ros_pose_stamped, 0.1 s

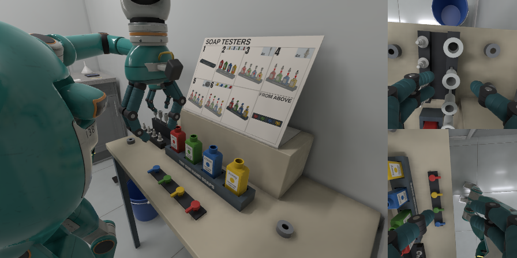R 295 -212 275, -1 0 -100, -95 -30 1, 49, tips 0 -33 145, 12 32 147, -12 32 146. L 405 278 144, 0 -1 -100, 95 31 0, 49, tips 0 33 145, 12 -32 146, -12 -32 146. Base. Camera 237 -533 427, 35 83 -44, 92 -39 0
right_pose: {position: {x: 0.2947, y: -0.2117, z: 0.2754}, orientation: {x: 0.806, y: -0.592, z: -0.003, w: 0.001}}
right_gripper: {position: 0.0487}
right_thumb: {thumb_x: 0.0000, thumb_y: -0.0335, thumb_z: 0.1455}
right_index: {index_x: 0.0115, index_y: 0.0325, index_z: 0.1467}
right_middle: {middle_x: -0.0115, middle_y: 0.0322, middle_z: 0.1464}
left_pose: {position: {x: 0.4048, y: 0.2783, z: 0.1439}, orientation: {x: 0.585, y: 0.811, z: -0.002, w: 0.004}}
left_gripper: {position: 0.0486}
left_thumb: {thumb_x: 0.0000, thumb_y: 0.0334, thumb_z: 0.1455}
left_index: {index_x: 0.0115, index_y: -0.0325, index_z: 0.1464}
left_middle: {middle_x: -0.0115, middle_y: -0.0322, middle_z: 0.1464}
base: {forward: 0.0000, left: 0.0000, turn_left: 0.000}

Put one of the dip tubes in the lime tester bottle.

right_pose: {position: {x: 0.2945, y: -0.2113, z: 0.2755}, orientation: {x: 0.806, y: -0.592, z: -0.003, w: 0.001}}
right_gripper: {position: 0.0488}
right_thumb: {thumb_x: 0.0000, thumb_y: -0.0330, thumb_z: 0.1455}
right_index: {index_x: 0.0115, index_y: 0.0320, index_z: 0.1467}
right_middle: {middle_x: -0.0115, middle_y: 0.0325, middle_z: 0.1464}
left_pose: {position: {x: 0.4049, y: 0.2777, z: 0.1411}, orientation: {x: 0.585, y: 0.811, z: -0.001, w: 0.004}}
left_gripper: {position: 0.0479}
left_thumb: {thumb_x: 0.0000, thumb_y: 0.0315, thumb_z: 0.1455}
left_index: {index_x: 0.0115, index_y: -0.0306, index_z: 0.1464}
left_middle: {middle_x: -0.0115, middle_y: -0.0303, middle_z: 0.1464}
base: {forward: -0.0001, left: 0.0002, turn_left: 0.000}
